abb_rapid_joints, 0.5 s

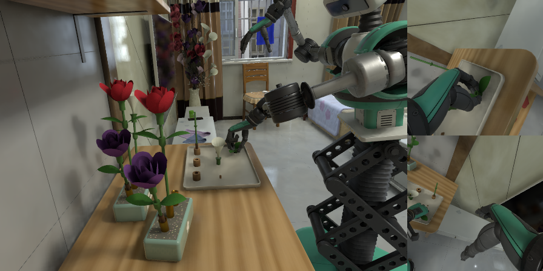R joints 81 73 -29 126 84 -105 44, 402 -280 415, 0 0 -100, 100 0 0, 96, tips 15 -12 123, 21 106 124, 4 106 125, -13 107 122, -28 104 102. L joints 79 12 -103 96 26 -78 77, 478 -62 23, 12 21 -97, -95 29 -6, 9, tips 15 -35 124, 24 -58 125, 6 -59 125, -9 -40 63, -21 -40 57. Torso joints 240. Base. Camera 403 986 472, 19 -92 -34, -98 -18 -4
T_ROB_R: MoveAbsJ [81.4,72.9,-29.1,125.8,84.1,-105.0,44.5], vmax, fine, tool0;
T_ROB_R: g_MoveTo 96.0;
T_ROB_R: Set_thumb [14.9,-12.0,123.1];
T_ROB_R: Set_index [21.1,105.6,124.2];
T_ROB_R: Set_middle [3.9,106.3,125.3];
T_ROB_R: Set_ring [-12.5,106.7,121.6];
T_ROB_R: Set_little [-28.1,104.4,102.2];
T_ROB_L: MoveAbsJ [79.0,12.5,-102.8,96.1,26.4,-78.2,76.9], vmax, fine, tool0;
T_ROB_L: g_MoveTo 8.9;
T_ROB_L: Set_thumb [15.3,-34.7,123.9];
T_ROB_L: Set_index [24.0,-58.4,125.5];
T_ROB_L: Set_middle [6.3,-58.7,125.1];
T_ROB_L: Set_ring [-9.5,-40.4,62.8];
T_ROB_L: Set_little [-20.9,-39.6,56.7];
Set_torso [240.0];
Set_base [0.0,0.0,0.0];

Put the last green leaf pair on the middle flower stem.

T_ROB_R: MoveAbsJ [81.5,72.9,-29.0,125.8,84.2,-105.2,44.5], vmax, fine, tool0;
T_ROB_L: MoveAbsJ [82.4,13.3,-101.7,98.6,29.7,-79.4,75.7], vmax, fine, tool0;
T_ROB_L: g_MoveTo 0.0;
T_ROB_L: Set_thumb [16.2,-44.4,121.2];
T_ROB_L: Set_index [23.0,-52.5,123.6];
T_ROB_L: Set_middle [5.6,-54.0,123.2];
T_ROB_L: Set_ring [-9.6,-40.4,57.6];
T_ROB_L: Set_little [-21.0,-40.1,53.8];
Set_base [-0.1,-0.1,0.0];
